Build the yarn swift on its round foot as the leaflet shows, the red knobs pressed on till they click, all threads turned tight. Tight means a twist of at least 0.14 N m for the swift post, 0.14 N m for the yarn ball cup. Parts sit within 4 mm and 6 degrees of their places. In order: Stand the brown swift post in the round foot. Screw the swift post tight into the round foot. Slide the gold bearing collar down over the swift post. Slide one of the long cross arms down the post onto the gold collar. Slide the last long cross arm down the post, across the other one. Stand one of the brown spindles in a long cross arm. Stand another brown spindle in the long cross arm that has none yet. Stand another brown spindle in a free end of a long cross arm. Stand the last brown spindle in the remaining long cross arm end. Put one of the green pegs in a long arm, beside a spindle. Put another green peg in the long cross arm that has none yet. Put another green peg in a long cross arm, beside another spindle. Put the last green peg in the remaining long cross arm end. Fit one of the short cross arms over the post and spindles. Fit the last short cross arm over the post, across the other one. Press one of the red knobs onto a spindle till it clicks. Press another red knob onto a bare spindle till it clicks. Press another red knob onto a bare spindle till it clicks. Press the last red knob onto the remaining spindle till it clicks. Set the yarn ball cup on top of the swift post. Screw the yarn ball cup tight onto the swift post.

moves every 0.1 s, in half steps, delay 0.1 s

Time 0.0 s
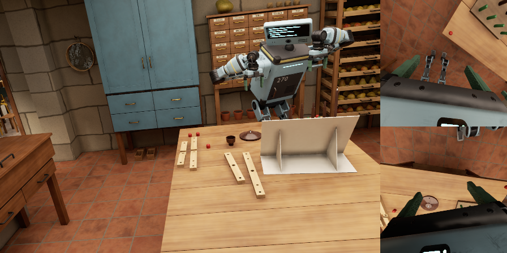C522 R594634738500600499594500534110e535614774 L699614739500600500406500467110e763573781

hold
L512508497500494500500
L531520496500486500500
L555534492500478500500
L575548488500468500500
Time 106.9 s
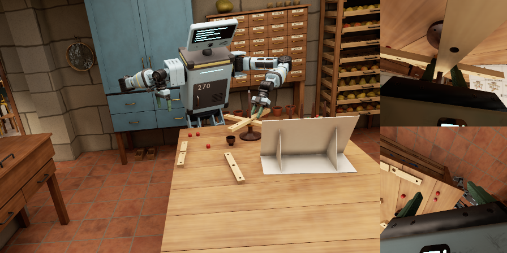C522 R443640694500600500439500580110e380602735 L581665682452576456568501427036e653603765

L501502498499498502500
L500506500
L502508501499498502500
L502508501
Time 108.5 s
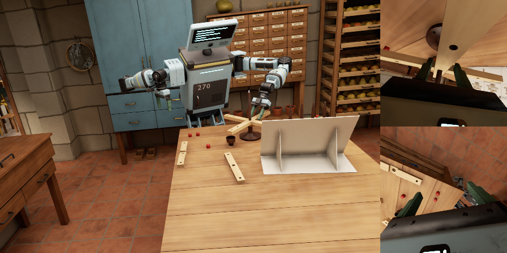C522 R443640694500600500439500580110e380602735 L582666682452575455569502428052e654604766

L531436507498520479500
L545438495498532464496e495452494
L558450480498544451500e485448474
L571460467502552444500
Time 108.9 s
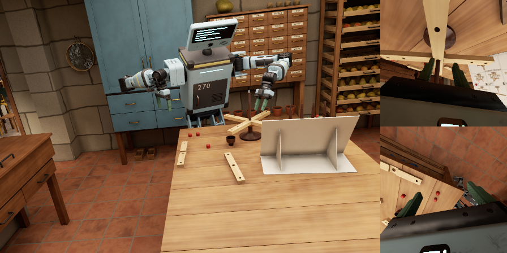C522 R444639694500600500439500580110e380602735 L590653682460583461555487417044e655597768

L580472457507550444500
L584476450510550447500
L586480451514550446500
L588480451516552446500
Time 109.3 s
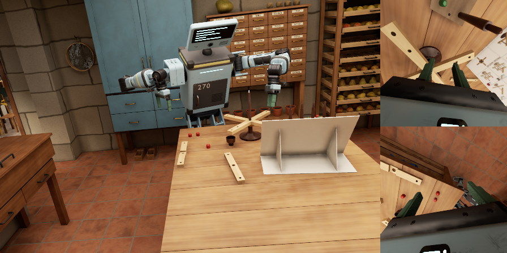C522 R444640694500600500439500580110e380602735 L607647673485596477511478403044e648589758

L587480453516552446500
L582482456517548451500
L570482463515542458500
L549488475511528472500
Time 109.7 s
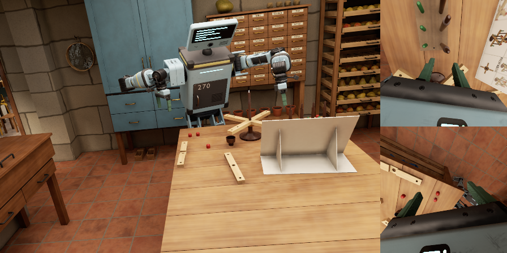C522 R443640694500600500439500580110e380602735 L625643663515598489469494405044e638584745

L522496488504512487500
hold
L500502500501500498500
hold
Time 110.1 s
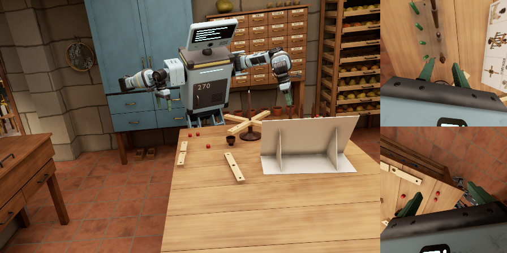C522 R444640694500600500439500580110e380602735 L630642661523597490460500408044e634583742

hold
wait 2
L500502500
L500504500
hold
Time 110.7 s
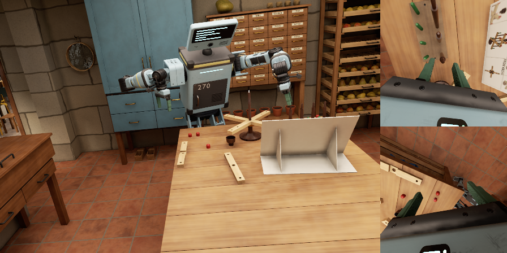C522 R444640694500600500439500580110e380602735 L630642661524597491460501408044e633583742

hold
hold
L504516501
L506532502
L508546500
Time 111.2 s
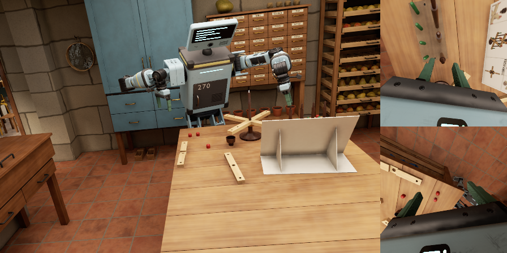C522 R443640694500600500439500580110e380602735 L630643661524597491460501408044e634584742

L509548498e501518496
L507552498e499518496
L505550497
L505546497
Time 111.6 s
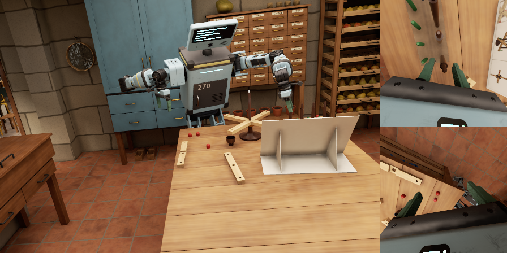C522 R444640694500600500439500580110e380602735 L631654661524597491460501408044e634588741

L505538497500500500460
L502522499500500500460
L501506498498500499466
L500500500
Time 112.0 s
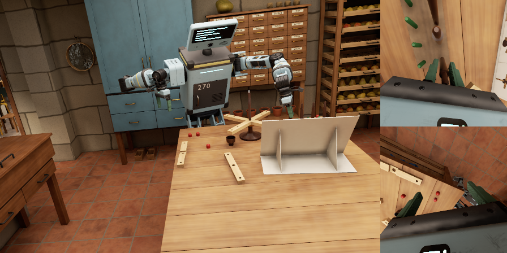C522 R444640694500600500439500580110e380602735 L632662660524597491460501408020e634592740

L502496501
L500478500
L497458503502504501500
L477438514502516501500
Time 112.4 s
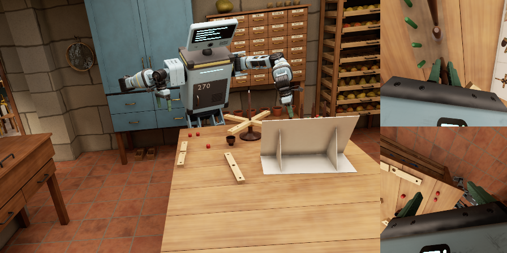C522 R444640694500600500439500580110e380602735 L632660660524597490460501408017e634592740

L452424527504530499500
L435418537505540497500
L424420544507542498500
L416430550509542498500e502450520
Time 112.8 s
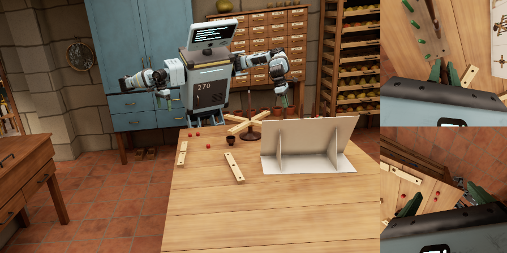C522 R444640694500600500439500580110e380602735 L624645665523597488443503418017e637583745

Re500500500 L409440552507542498500
L402452554507542498500
L397464557507540498500
L390466552504538499500e478466496
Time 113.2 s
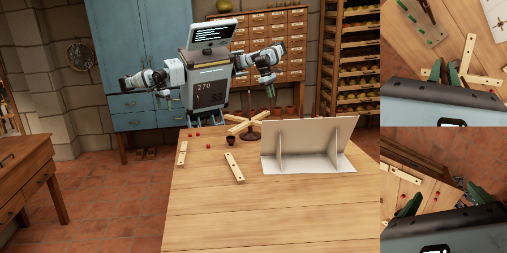C522 R443640694500600500439500580110e380602735 L604632677520597486420508440017e637574749

L384482551504536501500e472472487
L382492546501534502500e467482477
L380500539498534506500e463488472
L380510530496532507500e460496467
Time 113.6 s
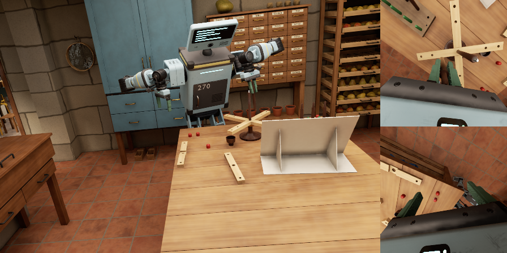C522 R443640694500600500439500580110e380602735 L580627688516597482407509464017e632568746

L384518525495530509500e457502464
L405514517495524509500e464500472
L432512511496516507500
L467508505496508505500
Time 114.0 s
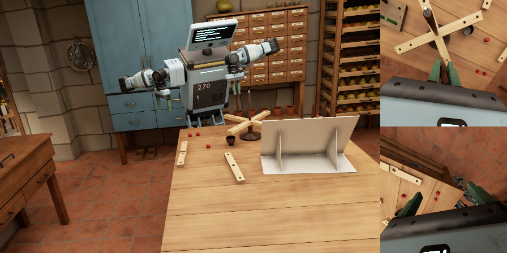C522 R443640694500600500439500580110e380602735 L556629694506597476401503485017e623568739

L491502502
L500500500
hold
L500500500
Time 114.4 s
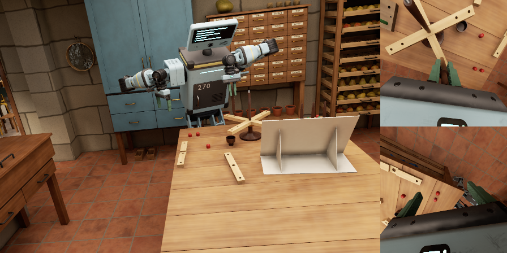C522 R444640694500600500439500580110e380602735 L552630694503597475401500488017e621568738

L501508504
L499516510498500499500
L500518508
L501516502
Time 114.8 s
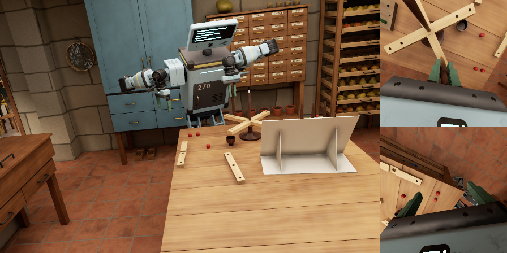C522 R444640694500600500439500580110e380602735 L551632696503596474401500489017e621569738

L500516500
L500516500
L500514500
L500512500
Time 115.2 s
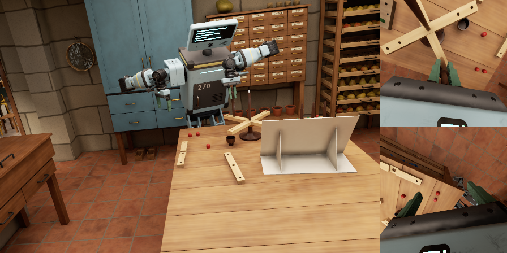C522 R444640694500600500439500580110e380602735 L552636696503596474401500488017e621570737

L500514500
L500516500
hold
hold
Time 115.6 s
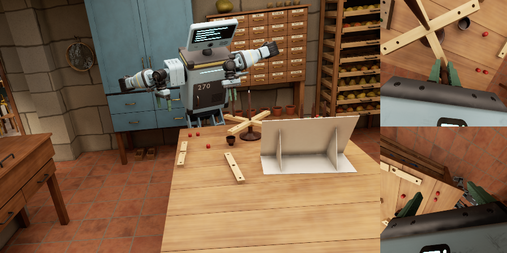C522 R444640694500600500439500580110e380602735 L552639696503596474401500488017e621572736

hold
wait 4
L498498501500500500517
hold
L500500500
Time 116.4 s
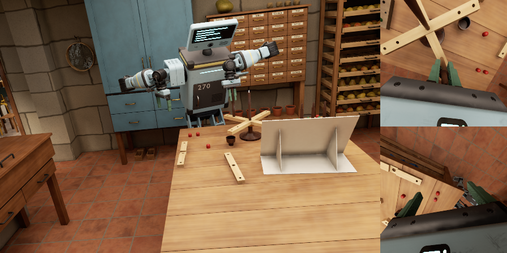C522 R444640694500600500439500580110e380602735 L551639696504596474401500489025e621572736

hold
L501488502
L498464506
L498440508
